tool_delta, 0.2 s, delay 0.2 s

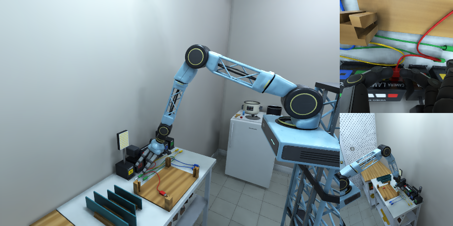R -119 667 1106, -34 93 15, -50 -4 -86, 14, tips 0 -20 157, 30 124 158, 0 18 159, -30 126 155. Camera 710, 0 28 96, 100 -1 0

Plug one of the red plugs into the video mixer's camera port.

R493498504500500500486t500520488i500500500m500468477r500499501
